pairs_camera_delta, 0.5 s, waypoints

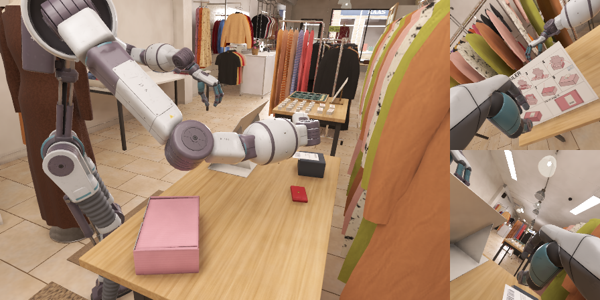R 310 -68 1229, 10 44 89, 17 -89 42, 31, tips 21 32 153, 30 84 154, 6 84 154. L -69 -238 1416, 12 89 44, -96 0 27, 22, tips 22 -37 153, 30 -80 155, 5 -79 155. Base. Camera 581, 4 -92 -38

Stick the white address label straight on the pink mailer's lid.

R: position x=-7 y=+89 z=+2 rotation rx=+12.2 ry=+1.9 rz=-2.1 grip=+1 thumb thumb_x=+0 thumb_y=+0 thumb_z=+0 index index_x=+0 index_y=+0 index_z=+0 middle middle_x=+0 middle_y=+0 middle_z=+0 | L: position x=+0 y=+0 z=-1 grip=+1 thumb thumb_x=+0 thumb_y=+0 thumb_z=+0 index index_x=+0 index_y=+0 index_z=-1 middle middle_x=+0 middle_y=-1 middle_z=+0 | base forward=+0 left=+0 turn_left=+0.0
